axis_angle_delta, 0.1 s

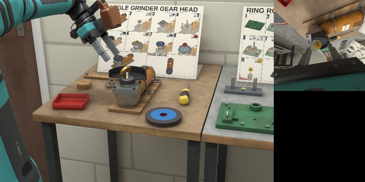R 410 -201 176, -23 -58 -79, 93 -37 0, 56. Camera -780 -347 532, 92 5 -38, 4 -100 -3

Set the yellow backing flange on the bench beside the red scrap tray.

position: 1.1 -0.7 0.2; rotation: -0.37 0.25 -0.89 21.8
